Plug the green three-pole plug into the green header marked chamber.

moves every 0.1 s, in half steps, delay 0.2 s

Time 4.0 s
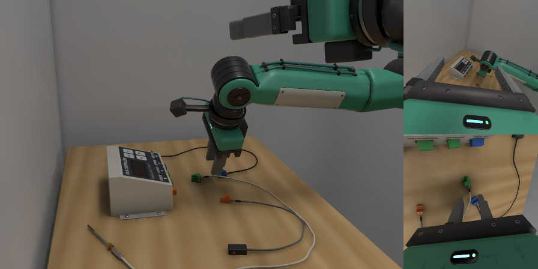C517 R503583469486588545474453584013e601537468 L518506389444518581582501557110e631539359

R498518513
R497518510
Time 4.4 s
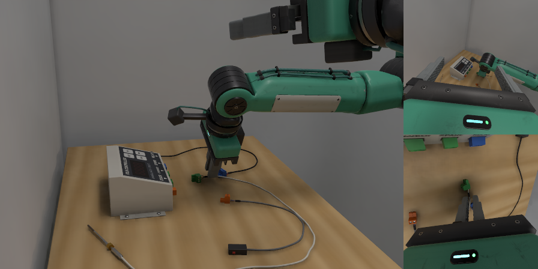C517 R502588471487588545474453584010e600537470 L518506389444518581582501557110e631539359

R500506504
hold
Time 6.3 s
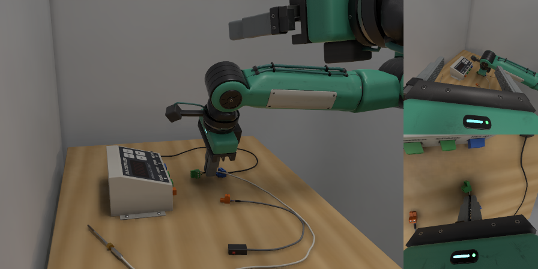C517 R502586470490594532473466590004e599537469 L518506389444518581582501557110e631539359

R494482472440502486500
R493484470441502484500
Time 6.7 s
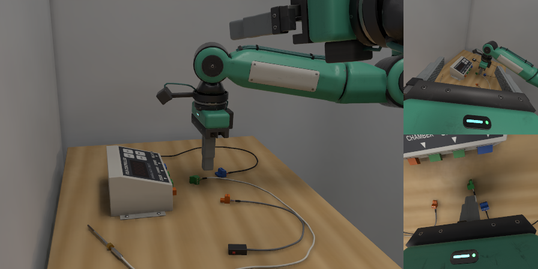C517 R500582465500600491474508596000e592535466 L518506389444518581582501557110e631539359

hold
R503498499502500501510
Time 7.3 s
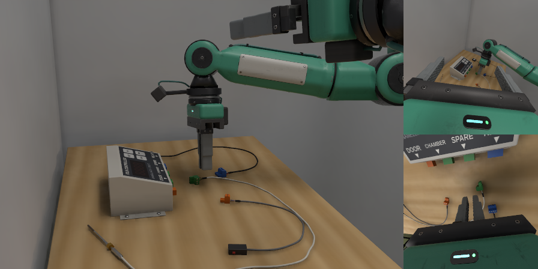C517 R500581463502599483473517595006e592535466 L518506389444518581582501557110e631539359

R512498508550494516500
R512498508556492517509
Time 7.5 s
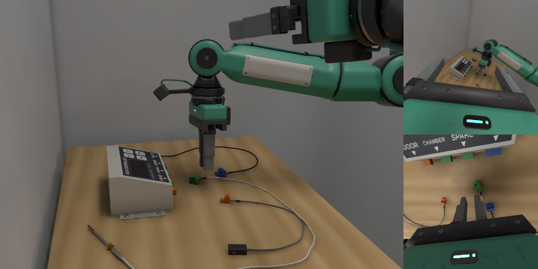C517 R501581464498600496471503596027e596536467 L518506389444518581582501557110e631539359

R510500507551494514500
R508500506543496512500
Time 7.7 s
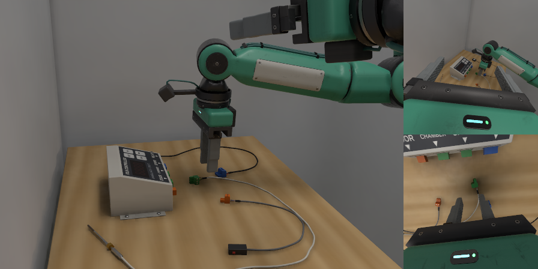C517 R502581464492599515469483594043e599537468 L518506389444518581582501557110e631539359

R505502504531496509500
R503502504519496507500
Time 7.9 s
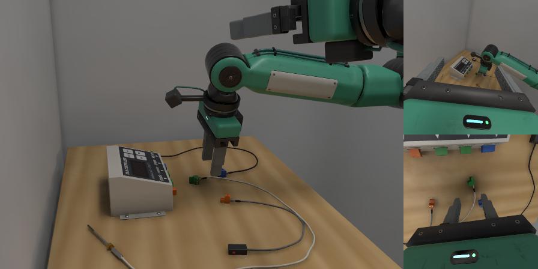C517 R503581465487594533468465588044e601537468 L518506389444518581582501557110e631539359

hold
R502498501502500501500
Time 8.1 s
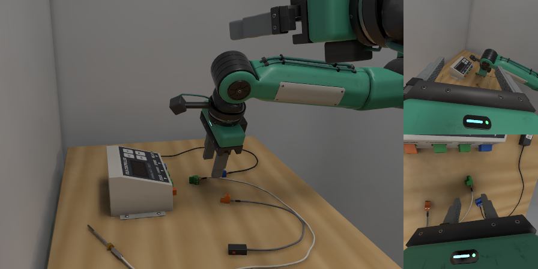C517 R503581465484589542468455583044e601537469 L518506389444518581582501557110e631539359

R502498501
hold
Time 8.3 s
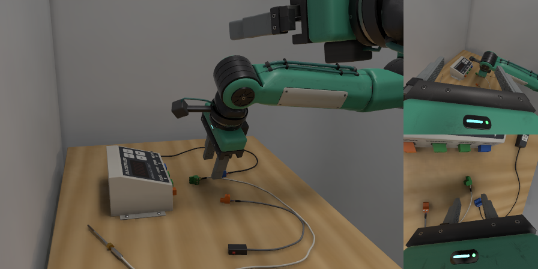C517 R503581466483588544468453582044e601537469 L518506389444518581582501557110e631539359

R502500501500500500484
R499506506
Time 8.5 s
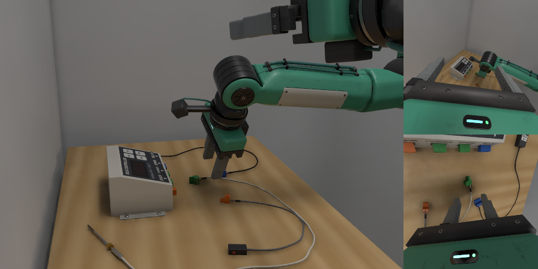C517 R503581465483588544468453582044e601537469 L518506389444518581582501557110e631539359

R497514512500500500472
R497520516
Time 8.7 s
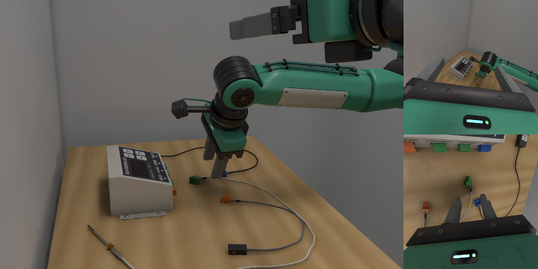C517 R503582466483588544468453582028e601537469 L518506389444518581582501557110e631539359

R497522516
R497520514
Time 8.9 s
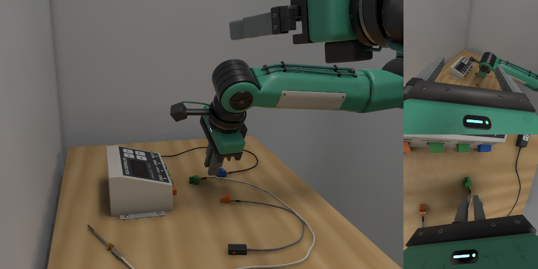C517 R502584467483588544468453582012e601537470 L518506389444518581582501557110e631539359

R497516510
R498514508
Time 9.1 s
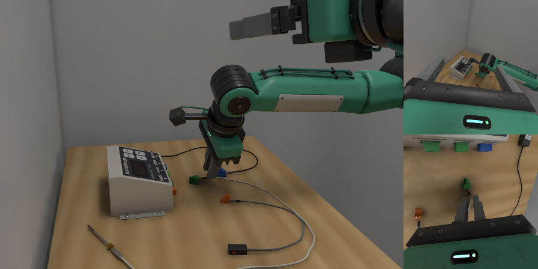C517 R502587469483588544468453582012e601537471 L518506389444518581582501557110e631539359

R498512508501498498503
hold
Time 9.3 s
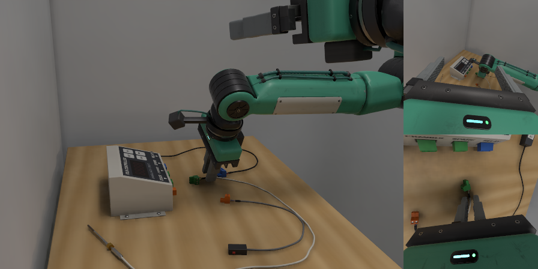C517 R501589470483588544468453582012e600537472 L518506389444518581582501557110e631539359

R500506504500500500495
hold
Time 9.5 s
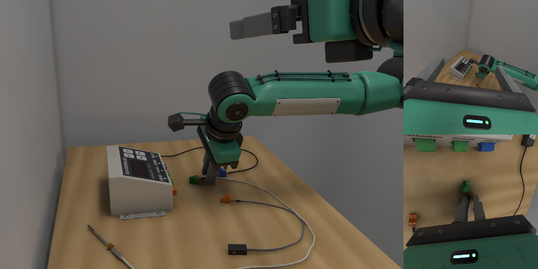C517 R501589470483588544467453582012e600537472 L518505389444518581582501557110e631539359

hold
hold
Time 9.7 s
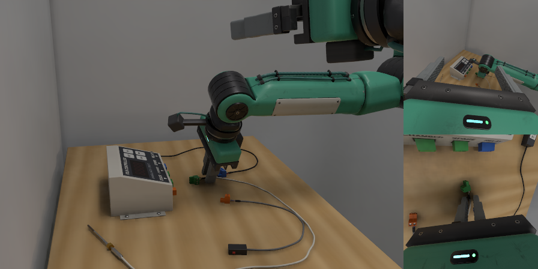C517 R501589470483588544468453582005e600537472 L518506389444518581582501557110e631539359

hold
R501502503500500500495
hold
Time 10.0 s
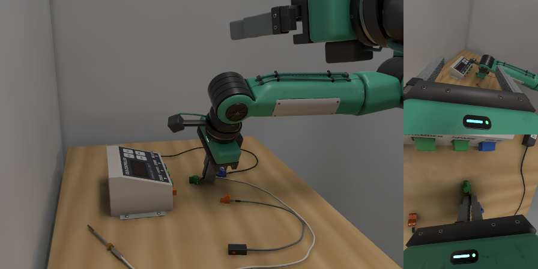C517 R501589470484588544468453582005e600537472 L518506389444518581582501557110e631539359

hold
hold
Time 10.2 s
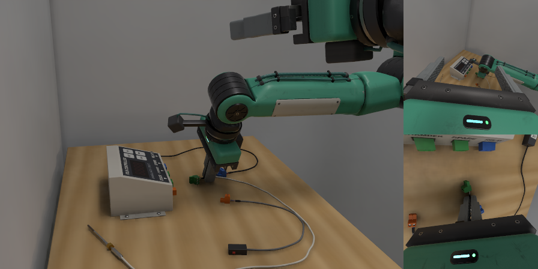C517 R501589470484588544467453582003e600537472 L518506389444518581582501557110e631539359

R500490500494500499500
R499480497487500496500
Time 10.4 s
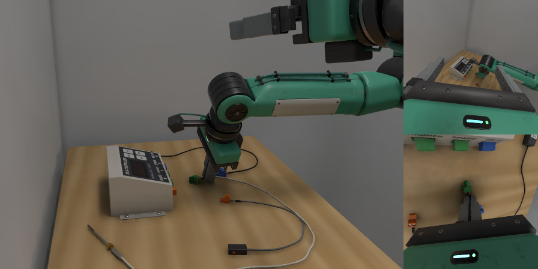C517 R501589470484588544467453582003e600537472 L518506389444518581582501557110e631539359

R498476490475502492500
R498478486463504489500
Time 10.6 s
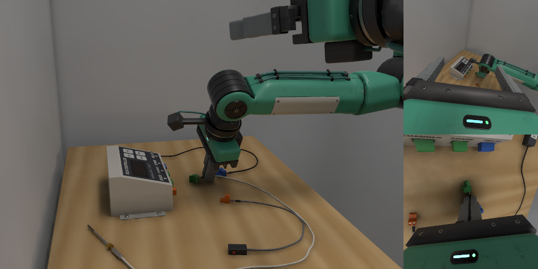C517 R501588470485591540467458584003e600537472 L518506389444518581582501557110e631539359

R498480481452504485500
R496482476444504483500
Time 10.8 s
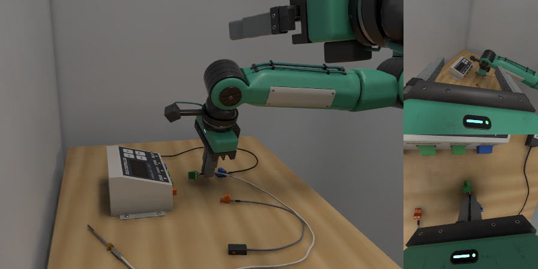C517 R500586468489595528467470590003e598537470 L518506389444518581582501557110e631539359

R495484473440504482500
R494484471440504482500
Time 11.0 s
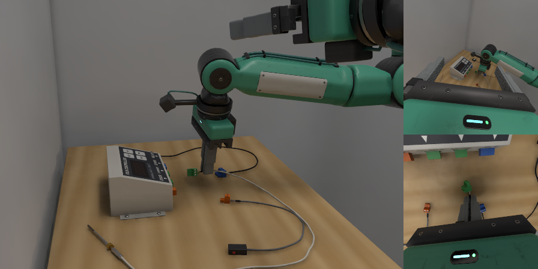C517 R500584466495600508467491594003e595536469 L518506389444518581582501557110e631539359

R494488471442504483500
R494494471442504483500
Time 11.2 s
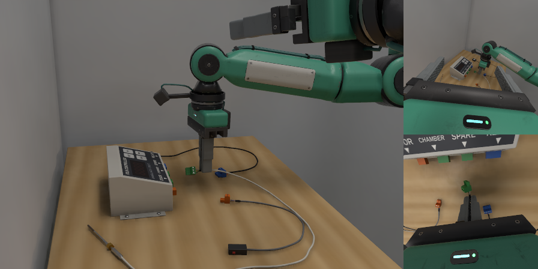C517 R499582463502599485469515594003e591535468 L518506389444518581582501557110e631539359

R494496472440504482500
R493498474442504483500
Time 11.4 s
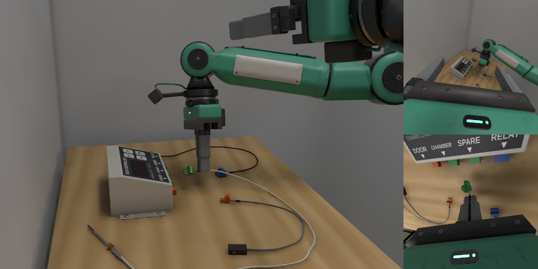C517 R498582459508593464472537589003e587534467 L518506389444518581582501557110e631539359

R493502479442504483500
R494506481444504482500
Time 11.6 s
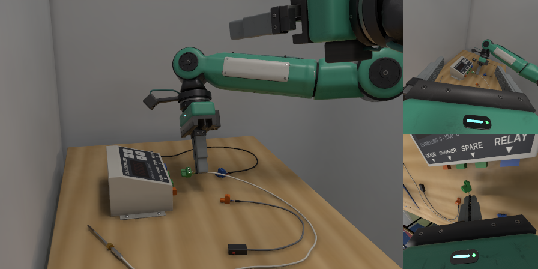C517 R497582456514582444476557579003e581532467 L518506389444518581582501557110e631539359

R495508487452504485500
R497508492461504488500
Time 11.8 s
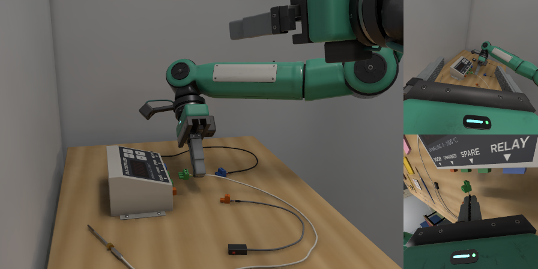C517 R496583454518567428482574565003e576530469 L518506389444518581582501557110e631539359

R498506495471504490500
R498502499482502496500
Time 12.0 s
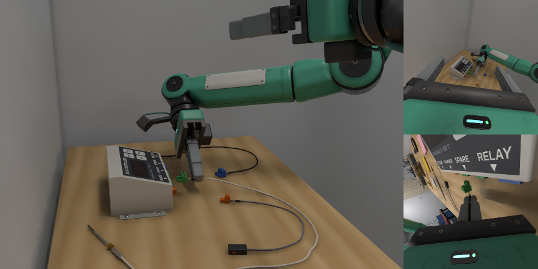C517 R496584453520554418487584553003e572529472 L518506389444518581582501557110e631539359

R501500498492500498500
R503498499
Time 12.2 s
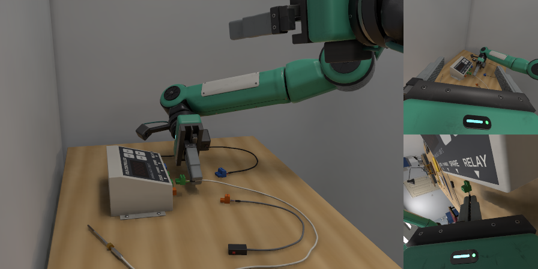C517 R496584453520547414489588546003e569528474 L518506389444518581582501557110e631539359

R502498501
hold
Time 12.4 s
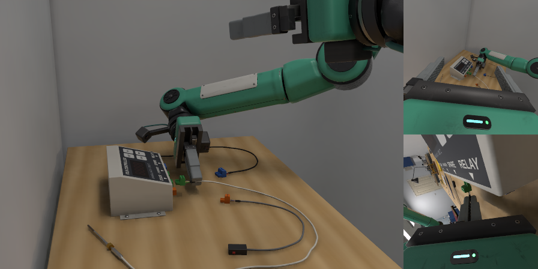C517 R496584453520546414489589545003e569527474 L518506389444518581582501557110e631539359

hold
R499498497502500496500
R495498496501502494500
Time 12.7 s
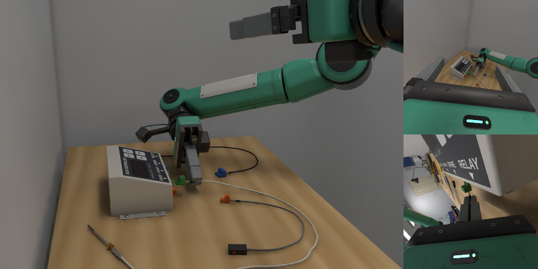C517 R496584453520547414489588545003e569527474 L518506389444518581582501557110e631539359

R494498495
R495498497
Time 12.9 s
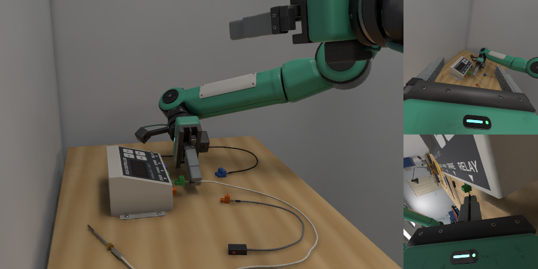C517 R495584452521546414492588546003e568527474 L518506389444518581582501557110e631539359

R495498497
R495498497
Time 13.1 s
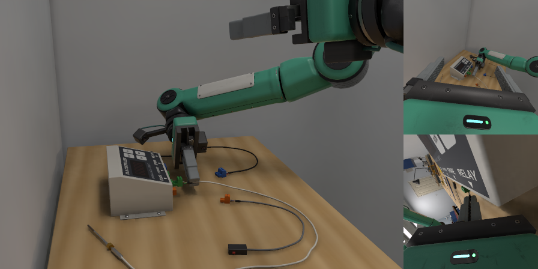C517 R494584452521546414492589546003e567526474 L518506389444518581582501557110e631539359

R494498499
R492498498
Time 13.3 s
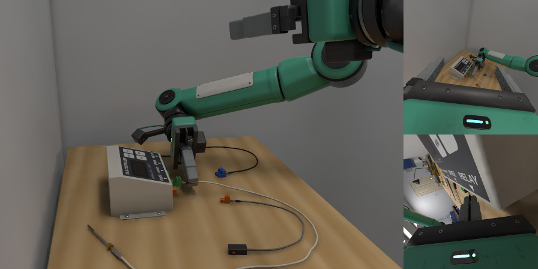C517 R494584452521546414492589546003e566526475 L518505389444518581582501557110e631539359

hold
hold
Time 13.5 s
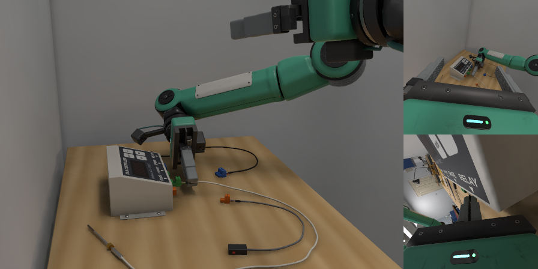C517 R493584452522546414492589546003e565526475 L518505389444518581582501557110e631539359

R498496499
R501496498500502500510
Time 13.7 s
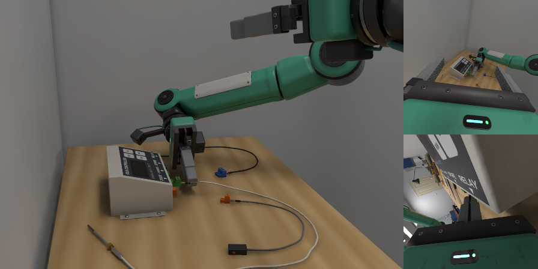C517 R493584452522546414492589546003e565526475 L518505389444518581582501557110e631539359

R503498499500502500508
hold
